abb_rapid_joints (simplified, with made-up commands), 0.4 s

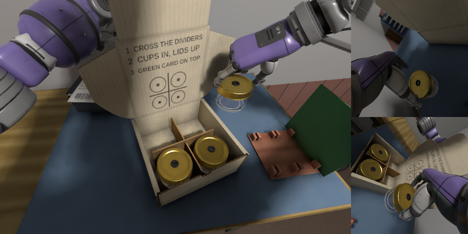R joints 121 74 -80 123 106 -61 -41, 443 -192 176, 36 -5 -93, 12 99 -1, 50, tips 15 4 125, 15 93 126, 6 45 63, -10 43 56. L joints 107 14 -68 51 101 -74 -75, 637 1 97, 25 -5 -97, 20 98 0, 68, tips 15 10 124, 15 -103 125, 6 -43 74, -10 -40 66. Torso joints 440. Base. Camera 160 -11 398, 66 -9 -75, -13 -99 0
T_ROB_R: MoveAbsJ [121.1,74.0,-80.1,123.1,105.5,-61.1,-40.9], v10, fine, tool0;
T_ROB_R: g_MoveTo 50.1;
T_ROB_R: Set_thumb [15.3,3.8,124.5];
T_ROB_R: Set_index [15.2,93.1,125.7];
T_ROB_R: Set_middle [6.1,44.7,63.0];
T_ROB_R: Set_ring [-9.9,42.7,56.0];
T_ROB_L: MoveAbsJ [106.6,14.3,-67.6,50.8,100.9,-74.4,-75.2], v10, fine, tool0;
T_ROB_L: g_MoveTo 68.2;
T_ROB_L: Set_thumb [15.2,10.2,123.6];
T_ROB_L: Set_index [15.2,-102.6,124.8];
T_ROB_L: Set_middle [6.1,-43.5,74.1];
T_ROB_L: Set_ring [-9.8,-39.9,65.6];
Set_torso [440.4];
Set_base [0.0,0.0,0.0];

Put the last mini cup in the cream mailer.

T_ROB_R: MoveAbsJ [127.6,61.3,-85.9,136.0,79.4,-62.8,7.9], v300, fine, tool0;
T_ROB_R: g_MoveTo 35.1;
T_ROB_R: Set_thumb [16.0,18.5,124.5];
T_ROB_R: Set_index [15.8,77.5,126.6];
T_ROB_R: Set_middle [6.1,44.7,62.9];
T_ROB_R: Set_ring [-9.9,42.7,55.9];
T_ROB_L: MoveAbsJ [106.8,14.3,-67.5,50.9,100.9,-74.5,-75.1], v10, fine, tool0;
T_ROB_L: g_MoveTo 68.3;
T_ROB_L: Set_thumb [15.2,11.0,124.0];
T_ROB_L: Set_index [15.2,-103.5,124.6];
T_ROB_L: Set_middle [6.1,-43.5,73.8];
T_ROB_L: Set_ring [-9.8,-40.0,65.4];
